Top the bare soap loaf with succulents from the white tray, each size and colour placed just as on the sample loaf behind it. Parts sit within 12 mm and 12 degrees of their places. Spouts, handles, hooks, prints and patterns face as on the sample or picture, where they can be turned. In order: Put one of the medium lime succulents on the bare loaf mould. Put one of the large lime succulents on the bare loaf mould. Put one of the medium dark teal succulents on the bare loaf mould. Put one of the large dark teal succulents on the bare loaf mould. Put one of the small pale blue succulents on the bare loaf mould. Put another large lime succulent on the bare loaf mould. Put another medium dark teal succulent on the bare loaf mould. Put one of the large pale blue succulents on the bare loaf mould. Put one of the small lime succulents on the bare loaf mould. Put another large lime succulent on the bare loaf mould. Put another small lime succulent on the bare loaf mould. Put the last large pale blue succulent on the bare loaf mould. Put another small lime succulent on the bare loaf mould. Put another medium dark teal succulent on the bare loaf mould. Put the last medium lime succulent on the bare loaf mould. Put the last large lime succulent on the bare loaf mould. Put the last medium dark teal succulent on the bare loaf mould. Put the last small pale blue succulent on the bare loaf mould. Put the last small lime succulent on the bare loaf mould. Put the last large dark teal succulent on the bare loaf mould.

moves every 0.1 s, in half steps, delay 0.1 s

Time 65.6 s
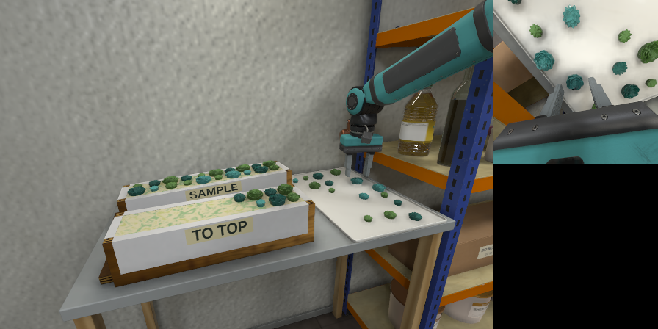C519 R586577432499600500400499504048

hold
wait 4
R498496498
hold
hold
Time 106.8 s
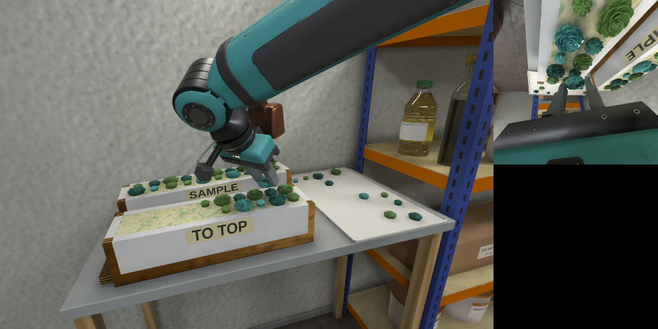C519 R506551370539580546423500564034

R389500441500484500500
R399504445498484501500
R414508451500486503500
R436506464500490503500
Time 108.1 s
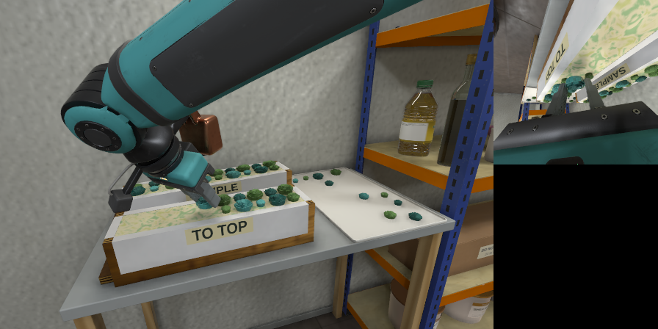C519 R478553356532580551415500553034

R504524500
R503522501
R502516499
R502510499500500500507
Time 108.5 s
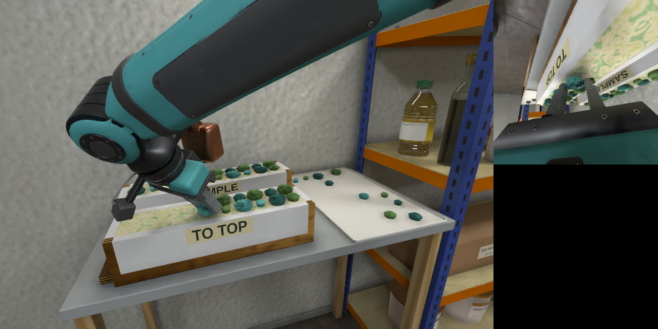C519 R479557356532580551415500553034

hold
R502500499
hold
hold
R502486499
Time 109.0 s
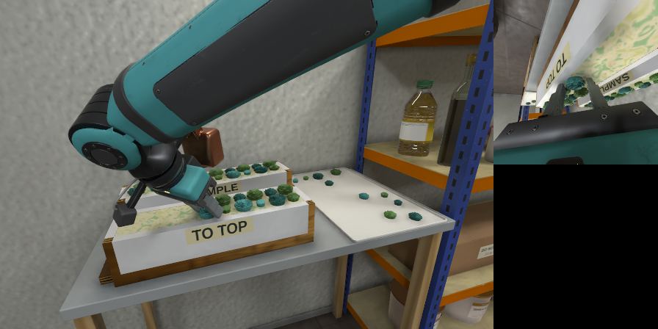C519 R479559356532580551415500553041

R503474498
R507454500500498500500
R514444503498498501491
R528450511497496502500
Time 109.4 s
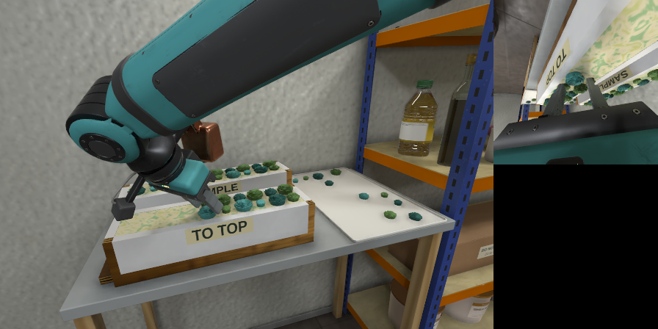C519 R479555356532580551415500553041

R548466520495494503500
R573486531491490505500
R593496538488486507500
R608502544484484509500
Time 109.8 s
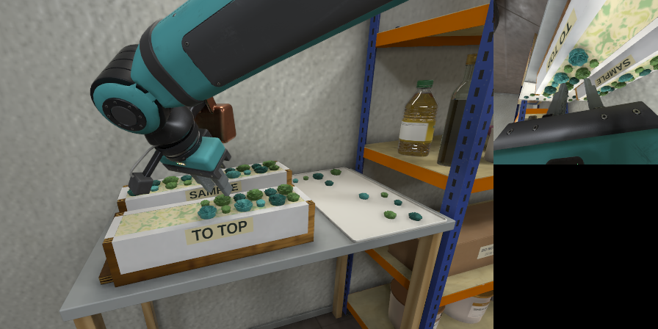C519 R484549359529582550414500550032

R614502547484482509500
R616504547484482508500
R615504547484482508500
R615504548484484507500
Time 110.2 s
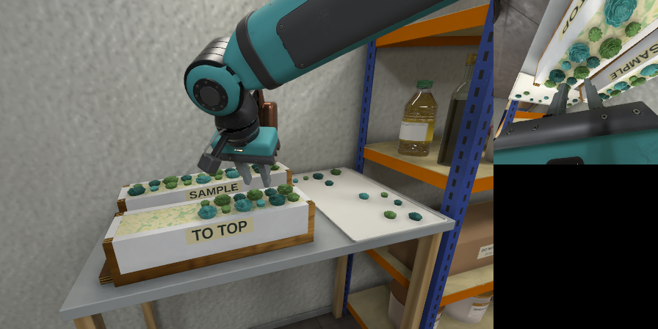C519 R506550368519588543408500540032

R615504549483484507500
R616508547483484506500
R616514547484484503500
R613522546484484503500
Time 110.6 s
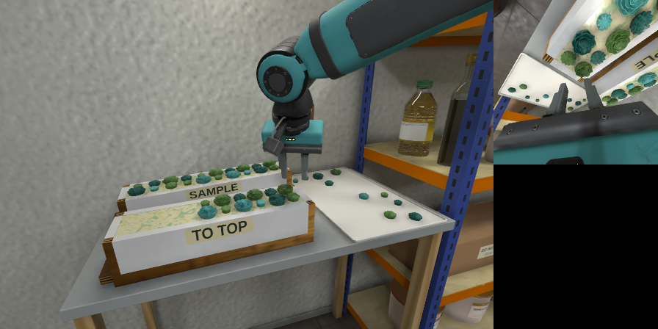C519 R527552377511593535405500530032

R609532546484484502500
R609536544485484504500
R609538545484484504500
R609540545484484503500
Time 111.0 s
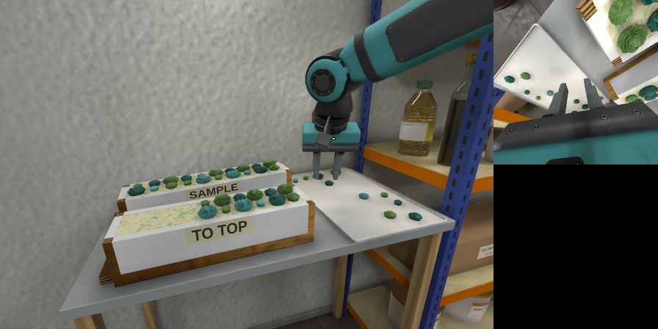C519 R546557386505597525402500520032

R608540546484484503500
R608540545484484500500
R608542543484484500500
R607542544484484500500
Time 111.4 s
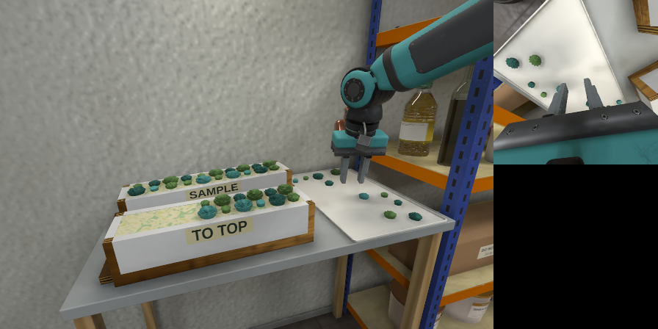C519 R566565394501599516400500510032

R605540545484484501500
R598536542484486499500
R587532536486488498500
R566524526490490498500
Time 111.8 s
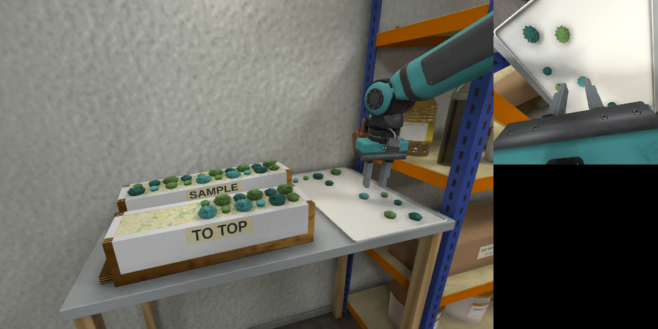C519 R585573402499600505400499500032

R544514517
R522506507498496500500
hold
hold
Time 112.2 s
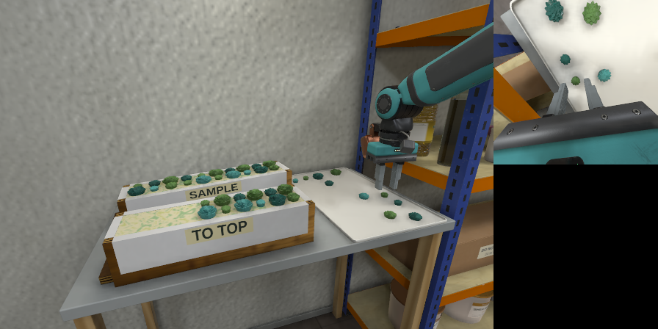C519 R594576406500600500400500495032

hold
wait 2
R500508498
R500518498
R498524498
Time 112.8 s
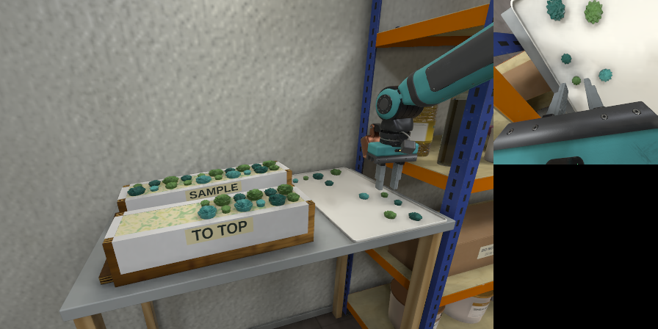C519 R595577407500600500400500494032

R498522498500500500497
R500516498500500500496
R500510498500500500497
hold
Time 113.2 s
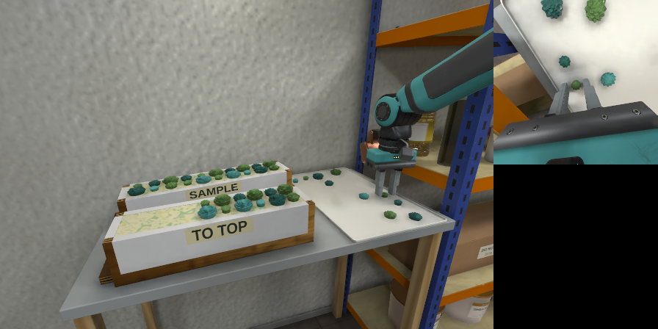C519 R594581406500600500400500494028

R500500498500500500497
hold
R500498498500500500497
hold
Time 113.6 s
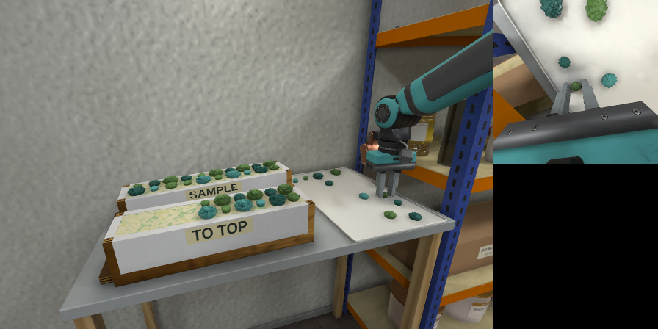C519 R594582406500600500400500494023

R500498500500500500497
R500492500
R500482500500500500497
R498464496500502500500
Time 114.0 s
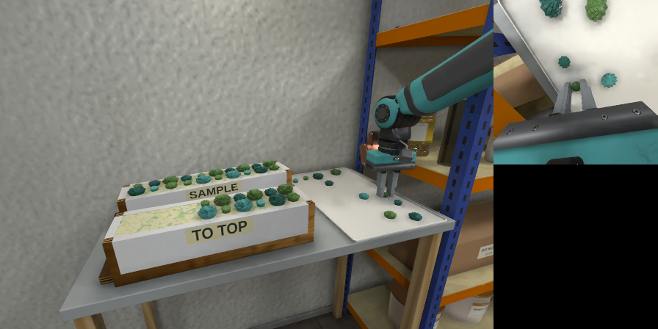C519 R594582406500600500400500494018

R494446496
R480436491502506500500
R461442482500510500500
R437454469500516500500
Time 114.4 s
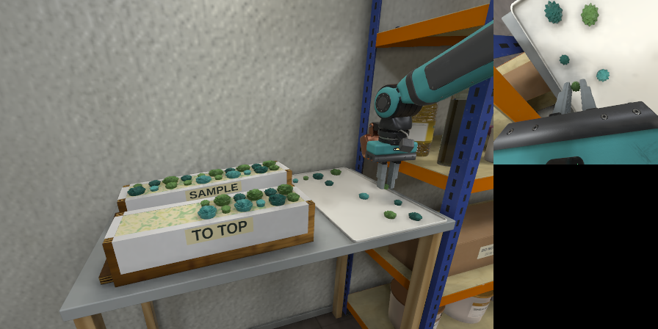C519 R593574406500600500400500496017

R413462460500522500500
R394464452500528500500
R386464449500530500500
R385464450500530500500
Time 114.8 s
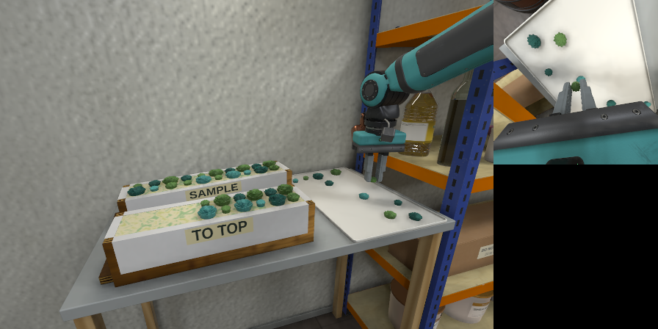C519 R579567400500600500400500509017

R386464449500530502500
R385462448500530502500
R385462449500530502500
R385462448498530501500
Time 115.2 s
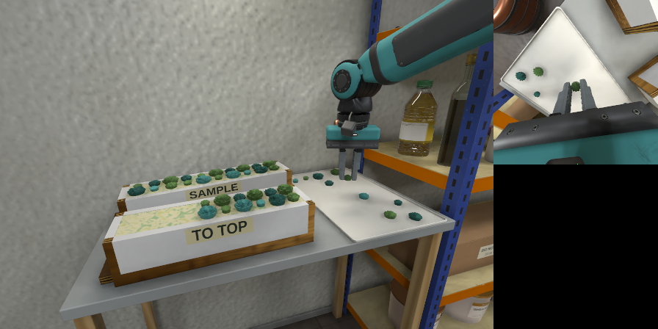C519 R558560391500600500404500528017

R385464448498530501500
R385468449499530503500
R385476449501530502500
R384486449501530502500
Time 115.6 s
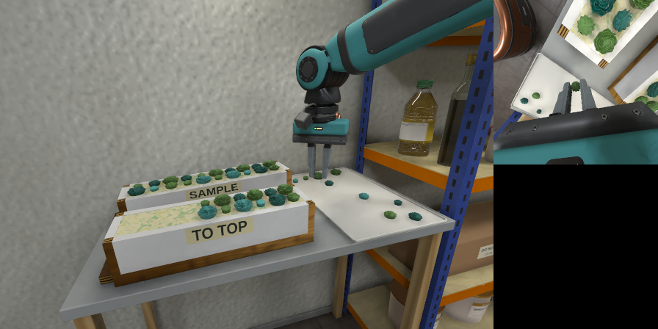C519 R536554381501600500411500545017

R381494448498530501500
R381496448498532501500
R383498448498532501500
R384498446498532501500
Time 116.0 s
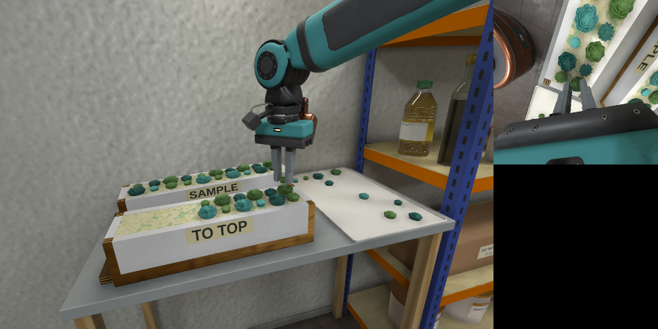C519 R515553372501600500421500562017

R383498448500530503500
R382498447500530503500
R382498447501530501500
R388500449500530500500
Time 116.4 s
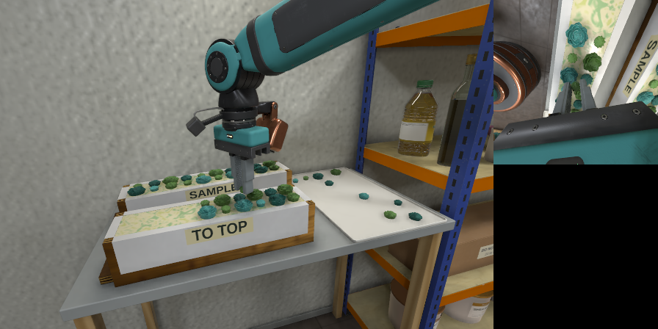C519 R493553363500600500435500576017

R397504454499528502500
R417506462499522502500
R442506473499516502500
R466502483
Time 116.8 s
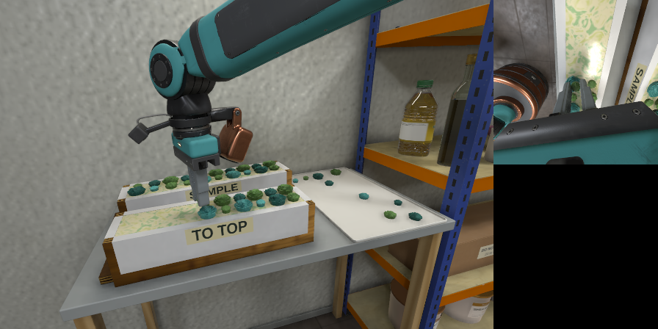C519 R474554355500600500450500586017

R486498492499504502500
hold
hold
R503498499
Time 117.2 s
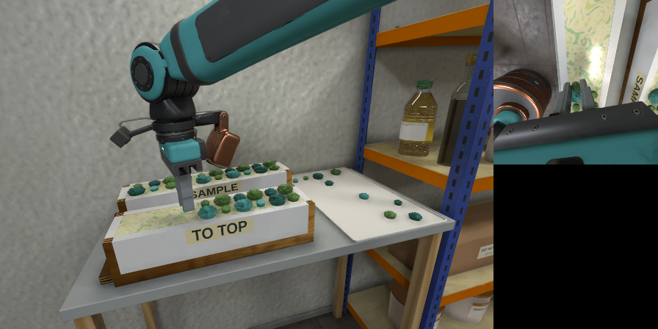C519 R469554352500600500453500588017

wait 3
R503496499
hold
hold
R503506499
R504518497
R504524497
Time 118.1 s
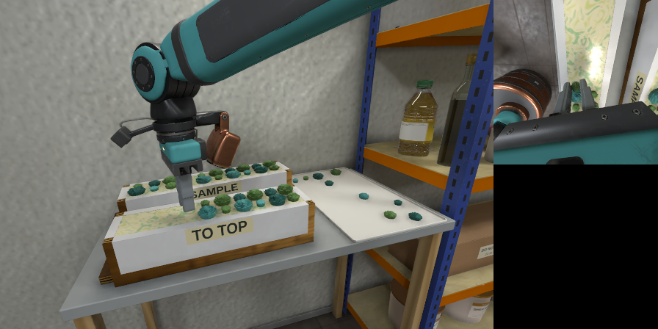C519 R469555353500600500453500588017

R503522499
R503514499
R503510499500500500507
R501504498
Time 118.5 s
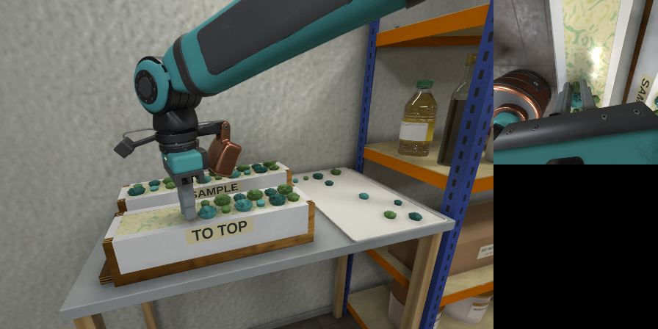C519 R469559353500600500453500588017

hold
R501498498
hold
hold
R503484499
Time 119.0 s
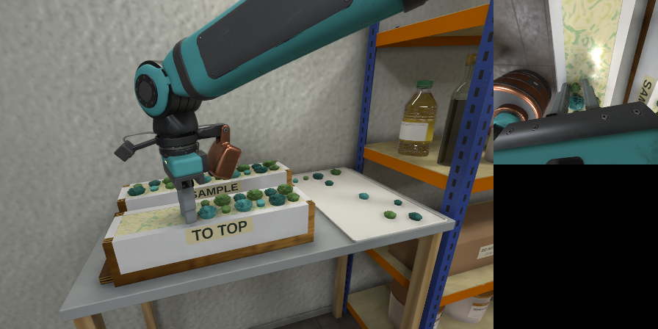C519 R469560352500600500453500588024

R504472500
R508452502
R512444507502498501515
R525450520500496500500
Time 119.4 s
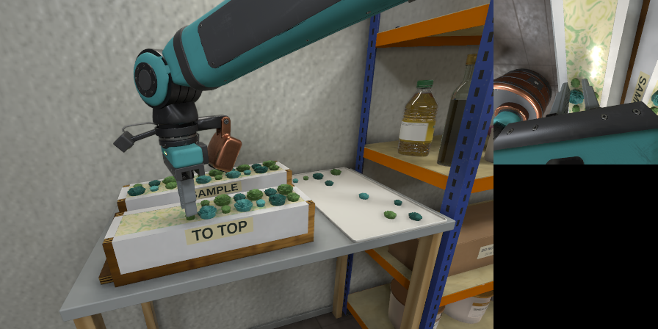C519 R470555353500600500453500588024

R543468534500494500500
R568488555500492500500
R586496568500490500500
R598502577500488500500
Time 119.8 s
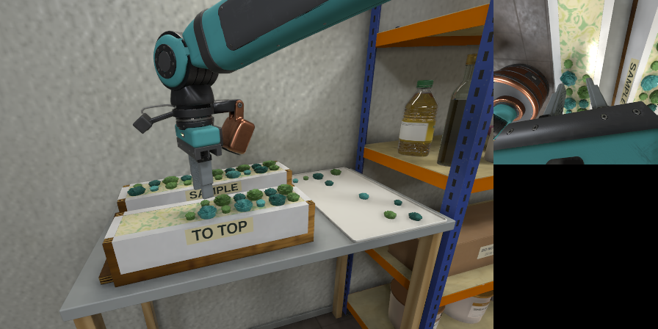C519 R478550360500600500449500586039

R602504582500486500500
R603506584502486501500
R603504584503486499500
R603502583503486499500
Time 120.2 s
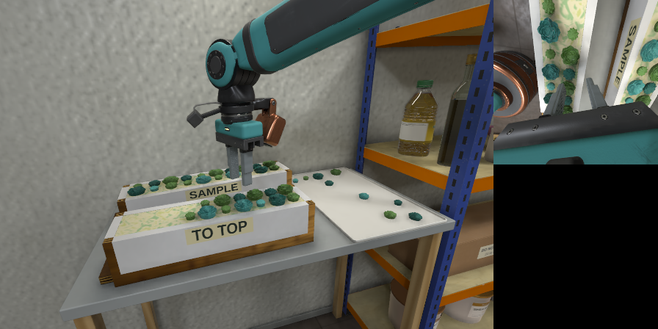C519 R496552375499600499442500582039

R602504584501486498500
R603508583500488500500
R603514582500488500500
R603518583501488498500
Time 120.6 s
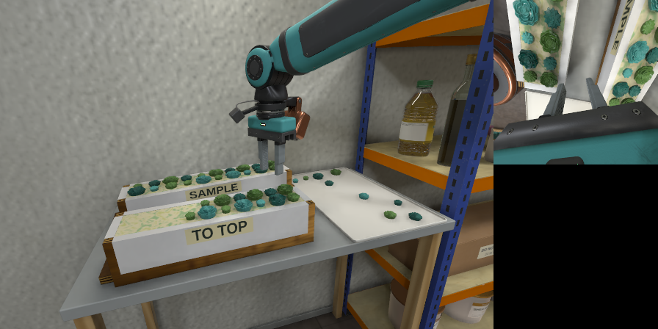C519 R515553391499600499436500576039

R601520582501486498500
R601522582501486499500
R599526582501486499500
R598536580501488499500
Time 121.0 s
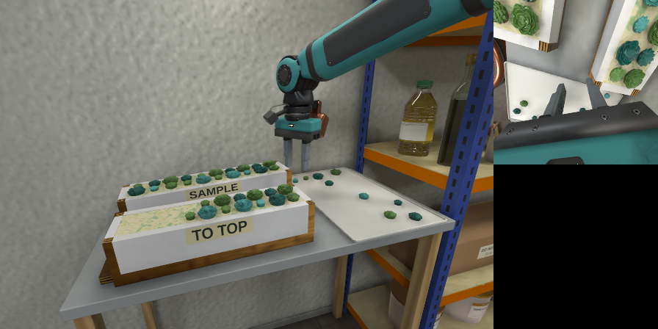C519 R533557406500600499429500571039

R594548576501488499500
R591558574500488500500
R588560571501488501500
R583558566501490502500
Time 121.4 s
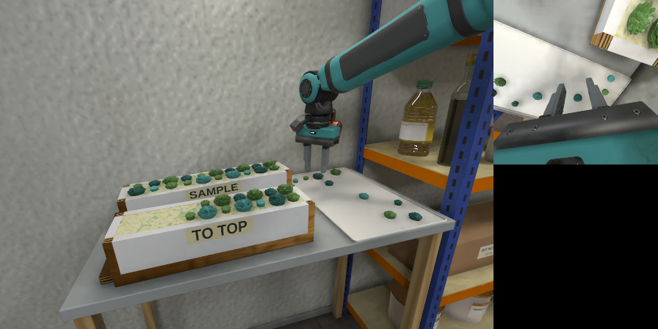C519 R550567420500600499424500565039

R574550558502492499500
R554536541502494499500
R535524528502496499500
R517510512
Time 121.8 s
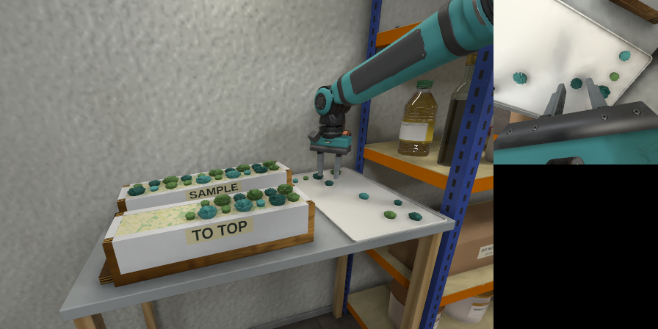C519 R562576430500600499421500561039

R508502504
hold
hold
hold
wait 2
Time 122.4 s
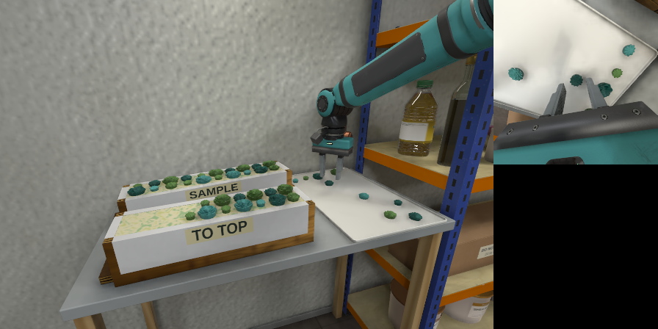C519 R563577431500600500420500560039

R499496498
hold
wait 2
R502508499
R502518499
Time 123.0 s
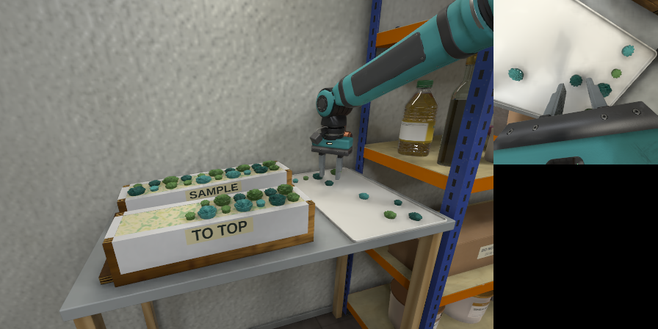C519 R563577431500600500420500560039

R500524500
R500522500500500500497
R499516498
R500512497500500500497
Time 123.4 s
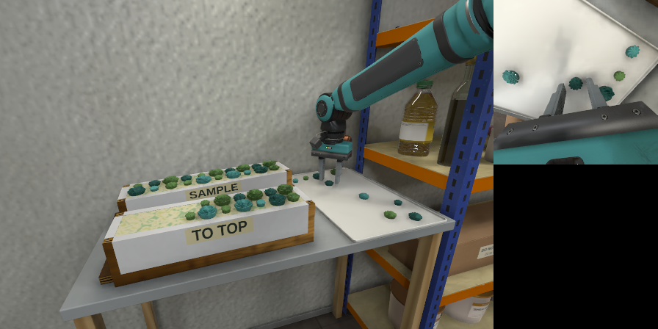C519 R563580431500600500420500560037

hold
R502500499500500500497
hold
R502498499500500500497
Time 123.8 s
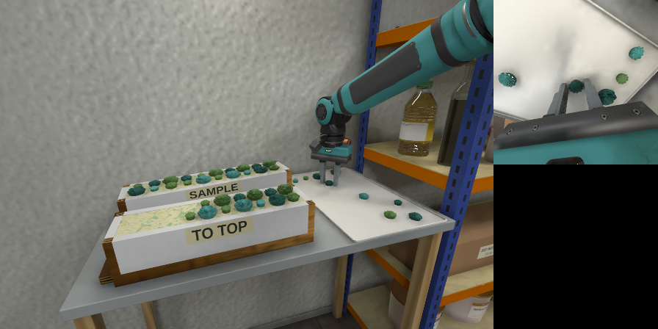C519 R563582431500600500420500560031

R502498499
R502498499500500500497
hold
R502496499500500500497
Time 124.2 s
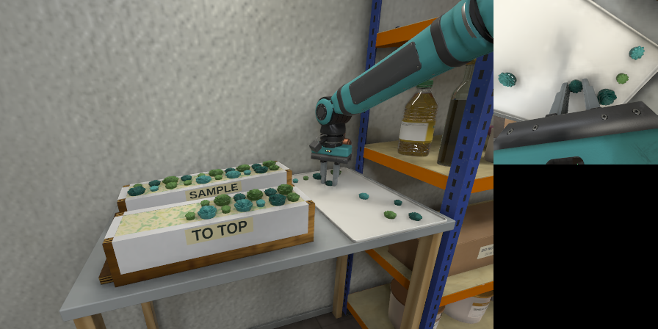C519 R563582431500600500420500560025

hold
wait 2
R500484500
R499470498
R495448494
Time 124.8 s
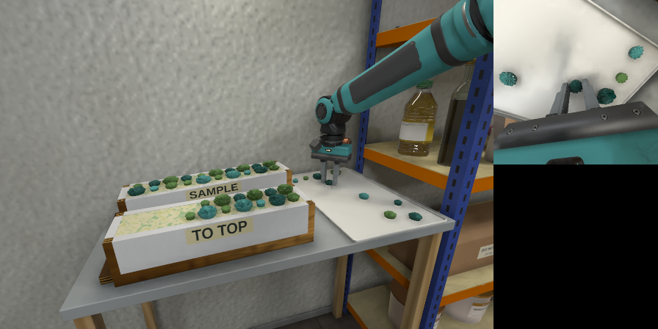C519 R563581431500600499420500560025

R488434487
R468430474501498502500
R446434458
R422438443500498500500
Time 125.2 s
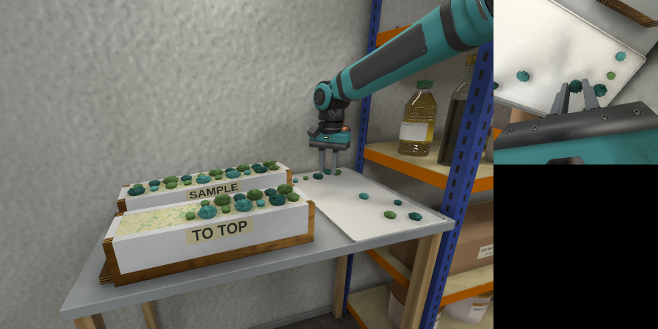C519 R559570428500600500420500560025

R408440434500498500500
R402438428500496500500
R403440425
R400448424
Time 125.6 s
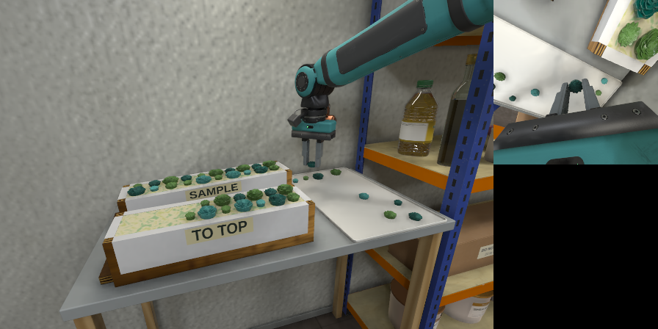C519 R543560417500600500419500559025

R398458423498498501500
R395472423
R393484422498496501500
R392492420
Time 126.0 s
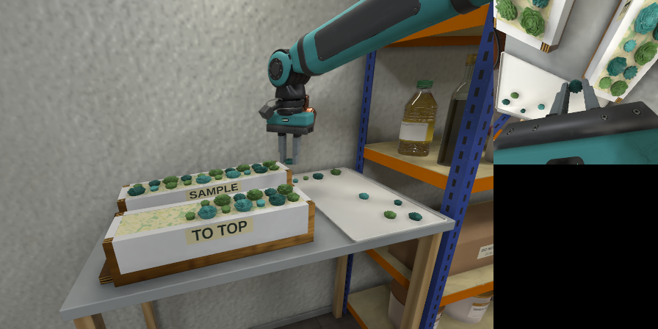C519 R524553403500600500418500558025

R392492419500496500500
R393494418
R391494419
R392496419499498503500
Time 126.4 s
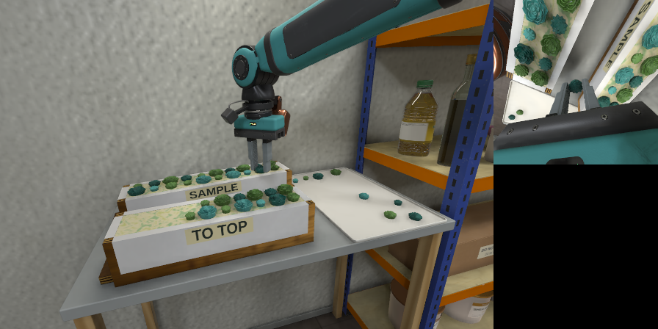C519 R503552388501600500417501556025

R393496420499496503500
R393496420
R393500422498496501500
R400506427
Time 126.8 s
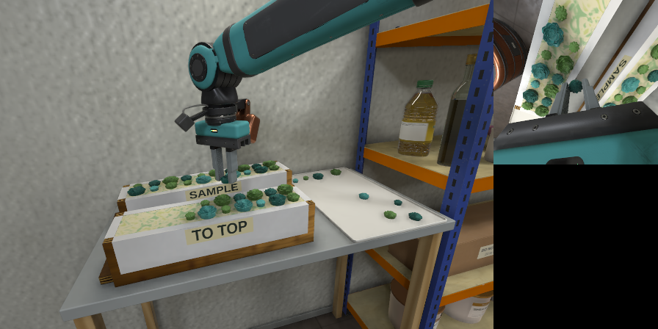C519 R483552374500600500416500554025

R413510435
R437510450
R460506466501498502500
R482502483
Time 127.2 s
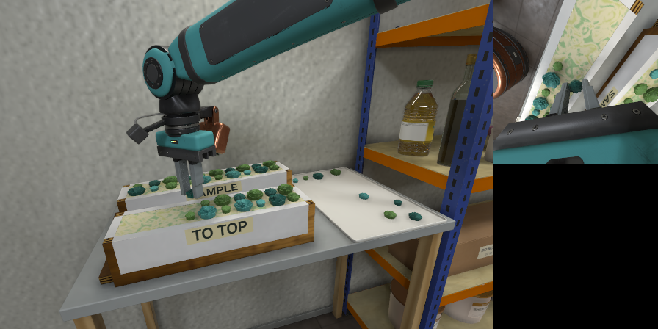C519 R468554363500600500416500553025

R493498493
R499498498498500501500
hold
hold
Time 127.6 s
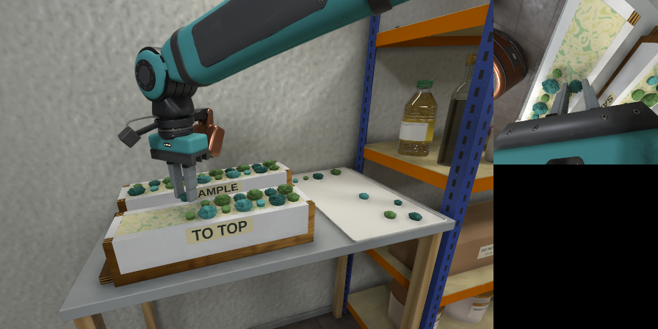C519 R466555362500600500415500553025

R503496498
hold
R503496498
R506496499
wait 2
R502496499
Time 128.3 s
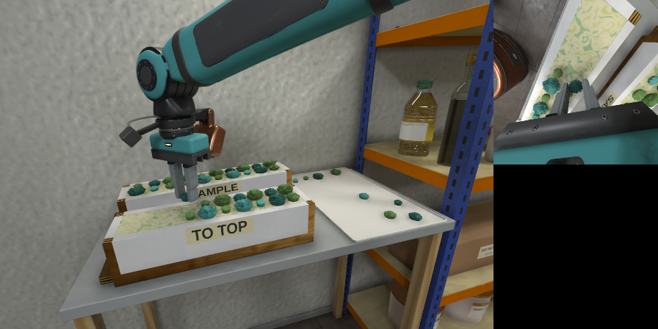C519 R467554362500600500415500553025

hold
hold
R502506499
R502516499
R502524499
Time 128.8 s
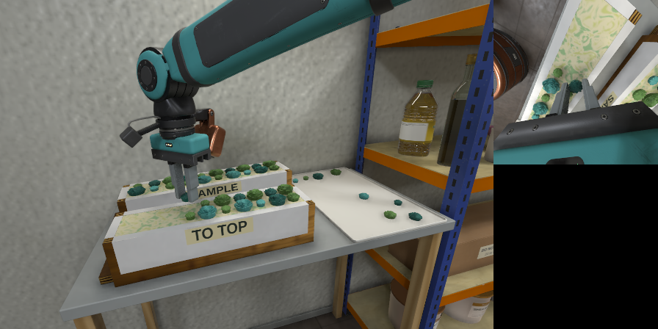C519 R467555362500600500415500553025

R501522497
R501516497
R502510499500500500508
hold
